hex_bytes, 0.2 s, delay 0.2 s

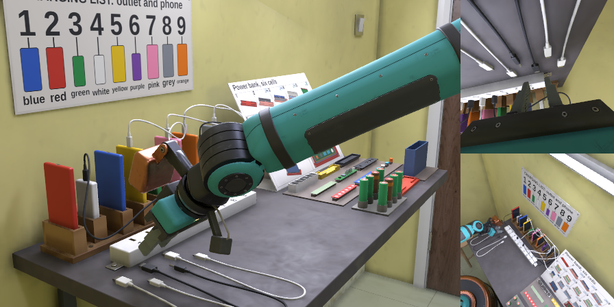R -126 332 753, -56 73 40, -58 0 -81, 30. Base. Camera 384, 0 23 97, 100 1 0

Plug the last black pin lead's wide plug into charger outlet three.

8598088587FE71B800BAD800800800
